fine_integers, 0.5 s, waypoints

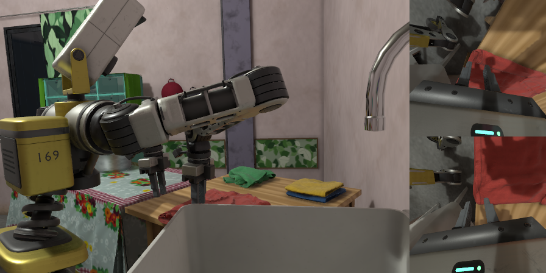R 317 -136 96, 1 8 -100, 94 33 3, 28. L 307 44 93, 4 -12 -99, 94 33 0, 28. Base. Camera -309 -838 400, 68 72 -12, 72 -69 -5
31663,-13551,9563,-17954,-25235,-1129,2841,30746,4399,9345,17585,24772,-1063,2756,0,0,0

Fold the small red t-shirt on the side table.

35535,-15459,11980,-10531,-30117,-643,2841,36692,4518,11299,9936,28460,-566,2756,29,1,-3
